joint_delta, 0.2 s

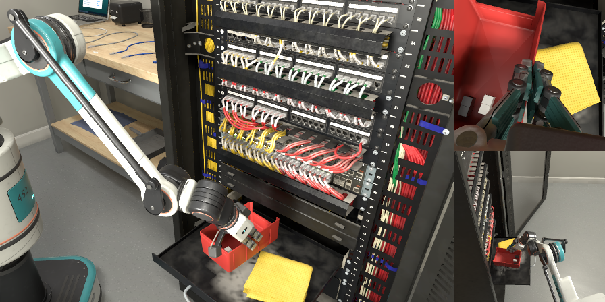R joints 25 70 142 32 75 -67, 808 -214 120, 45 36 -82, 62 -79 0, 2. Torso joints 28. Camera 690 -920 810, 6 86 -51, 100 -8 0

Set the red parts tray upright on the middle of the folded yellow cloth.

R504501496480462568498
